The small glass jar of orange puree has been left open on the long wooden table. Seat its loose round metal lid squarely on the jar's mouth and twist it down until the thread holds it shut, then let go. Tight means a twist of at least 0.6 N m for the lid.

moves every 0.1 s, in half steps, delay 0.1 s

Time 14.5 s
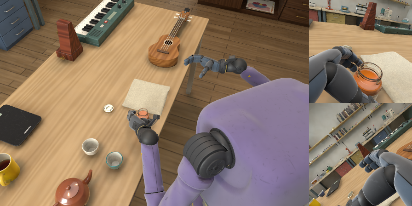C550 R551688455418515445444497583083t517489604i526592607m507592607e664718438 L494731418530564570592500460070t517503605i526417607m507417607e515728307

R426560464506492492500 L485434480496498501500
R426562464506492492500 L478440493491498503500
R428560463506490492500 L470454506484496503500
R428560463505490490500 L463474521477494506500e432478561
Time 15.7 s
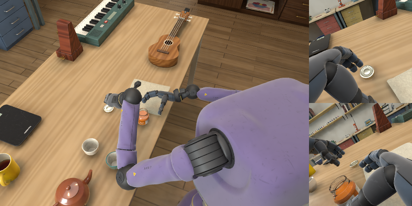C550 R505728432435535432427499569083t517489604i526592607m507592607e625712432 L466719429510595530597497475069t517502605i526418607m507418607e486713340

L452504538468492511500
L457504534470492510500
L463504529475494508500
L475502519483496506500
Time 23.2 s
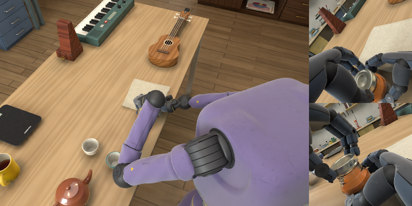C550 R497736422436536432427500568052t517507606i526575606m507575606e615708429 L496721421500600500562500422042t516488606i526431607m507431607e483710340

L502508499
L502504499
L502504499
hold
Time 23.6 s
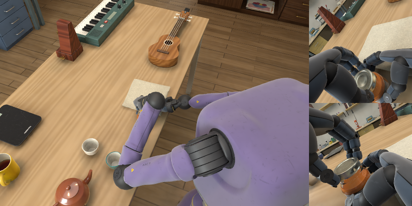C550 R497736422436536432427500569052t517507606i526575606m507575606e615708429 L496723421500600500562501422042t516489606i526431607m507431607e484711339

hold
L501504497498546501500
L503506497498590501500
L503506497498598501500
L504506499497594499500e465444472
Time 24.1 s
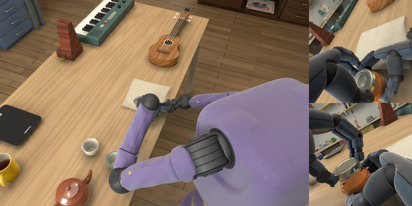C550 R497736422436536432427500569052t517507606i526575606m507575606e615708429 L496723421499600500533500406042t517489606i526431607m507431607e480706333

Re497496503 L504506499497592499500e467444490
L503506497499588498500e470444506
L503506497497586499500e480462522
L501506497498586501500
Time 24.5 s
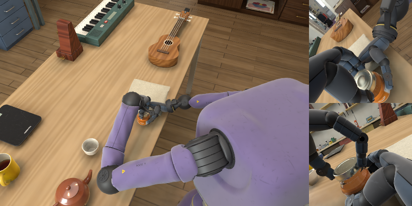C550 R497736422436536432427500569052t517507606i526575606m507575606e615707429 L496723422499600500465500406042t516489606i526432606m507432606e472693330

L503506497498588501500
L503506497498596501500
L503506497496604501500
L503504497496608501500e515496594
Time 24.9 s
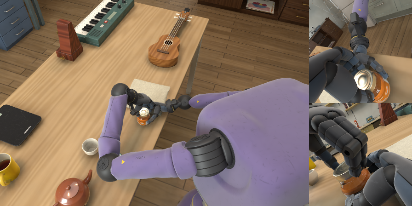C550 R497736422436536432427500569052t517507606i526575606m507575606e615707429 L496723421500600501414500448042t517489606i526432606m507432606e472693341

L503504497496608501500
L503504495496608501500e516470583
Rt499534493 L503504495499608503500e509444575
L501502496499606503500e507434570
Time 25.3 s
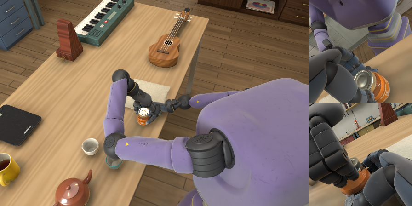C550 R497736422436536432427500569052t517506606i526574606m507574606e615707430 L496723421501600500404500526042t517489606i526432606m507432606e475689360

L501502496497604503500e511436564
L501502496497572503500e510454541
L501502496499528503500
hold
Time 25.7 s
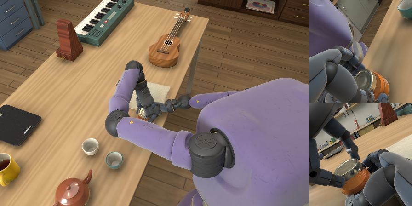C550 R497736422436536432427500568052t517506606i526574606m507574606e615707429 L496723421500600500440500580042t517489606i526432606m507432606e477676371

hold
Lt501480497i500513497m500507499
Lt500497500i500502500m500501500
Lt500502500i500498500m500498500
Lt500503500i500496500m500496500
Lt500508499i500492500m500492500
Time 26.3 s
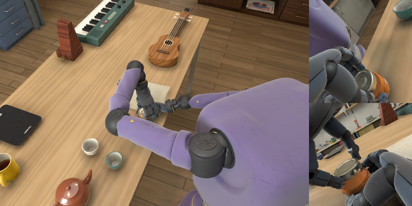C550 R497736422436536432427500568052t517506606i526574606m507574606e615707429 L496723421500600500445500583045t516492606i526431606m507431606e477676372

Lt501508500i500494500m500490500
Lt501504500m500496500
L502496499t501500500
L502496499500494500500t500498500
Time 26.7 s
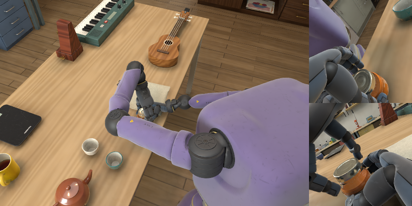C550 R497736422436536432427500568052t517506606i526574606m507574606e615707429 L496724421499600500445500583060t517499605i526423606m507423606e477676372

L503494501500480500500e497492499
L503496503502458499500
L503496501502430499500
L502498499500412500500t500499500
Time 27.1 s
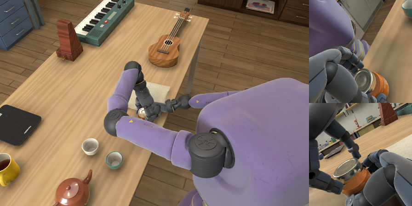C550 R497736422436536432427500568052t517506606i526574606m507574606e615707429 L496724422500600500431500573059t517497605i526423606m507423606e475675370

L502498499502406499500e473500439
R504496499 L502498499502404499500
L501496497502404499500
L501498497502404499500
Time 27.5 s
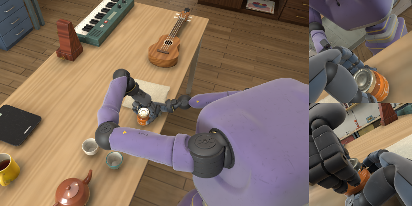C550 R497736422436536432427500568052t517506606i526574606m507574606e615707429 L496724422500600500401500511058t517497605i526423606m507423606e470676356

L502498499502404499500e483486425
L502496499502410499500
L502496499502418499500
L504496499500424500500
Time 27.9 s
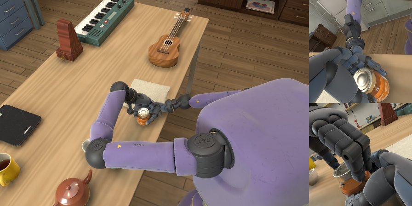C550 R497736422436536432427500568052t517506606i526574606m507574606e615707430 L496724422499600500418499443058t517497605i526423606m507423606e466673339

L504496499500430500500
L504496499502434499500
L503498497501436497500
L504498499501434497500e504516492
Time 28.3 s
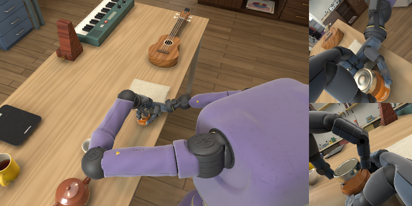C550 R497736422436536432427500568052t517506606i526574606m507574606e615707430 L496724422499600500454499411058t517497605i526423606m507423606e465671331

L502496499500430500500e506536500
L502496499500426500500e510552509
L502498499502418499500
L503498501503412501500
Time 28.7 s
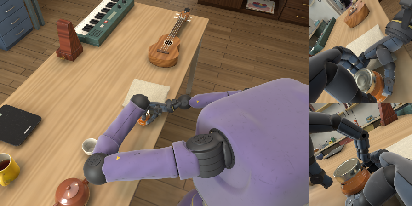C550 R497736422436536432427500569052t516506606i526574606m507574606e615707430 L496724421500600499504499400058t517497605i526423606m507423606e467677330

L503500501501428502500
L502502499500454500500
L502502499500478500500
hold
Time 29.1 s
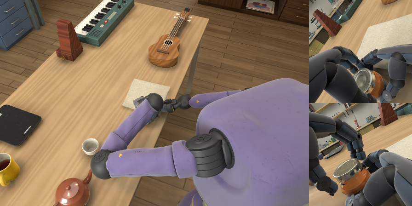C550 R497736422436536432427500568052t516506606i526574606m507574606e615707430 L496724421500600500560500420058t517497605i526423606m507423606e469685338

hold
L502498499500500500500
hold
Lt500494500i500505500m500505500
hold
Rt501534493m500487498 Li500505500m500505500
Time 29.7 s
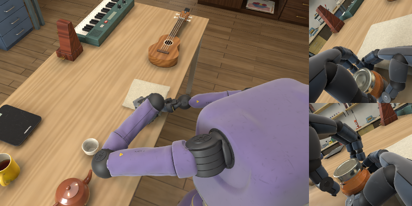C550 R497736422436536432427500569052t516506606i526574606m507574606e615707430 L496725421500600500562500422055t517495605i526424606m507424606e469686339

Lt500495500i500505500m500505500
Lt499500500i500505500m500505500
Li500501500m500505500
Lt500495500i500503500m500502500
Lt501480498i500511498m500506499
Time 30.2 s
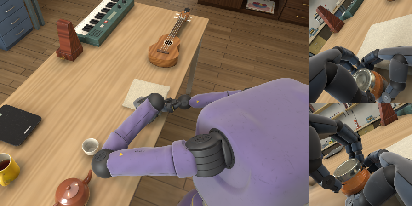C550 R497736422436536432427500569052t517506606i526574606m507574606e615707430 L496725421500600500562500422045t517491606i526430607m507430607e469686339

Lt502469494i500520495m500510498
Lt503466491i500523493m500512497
L502496499500506500500t503466490i500524492m500514497
L502496499500536500500
L502498499500566500500i500525492
L501498497501580502500
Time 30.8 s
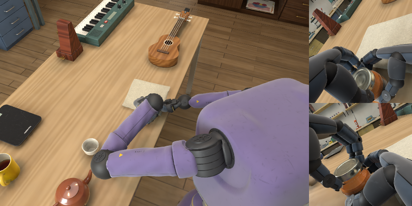C550 R497736422436536432427500569052t517506606i526574606m507574606e615707430 L496725421500600500558500418042t517488606i526431607m507431607e468684336

L502498499501580502500
L502498499498576501500
L502498499498570501500
L502498499500568500500
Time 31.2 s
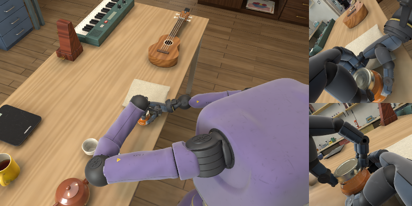C550 R497736422436536432427500569052t517506606i526574606m507574606e615707430 L496725421500600500496500400041t517488606i526431607m507431607e467678329

L502498499500568500500
L502498499500568500500
L502498499500562500500
L504498499498556501500e503508533
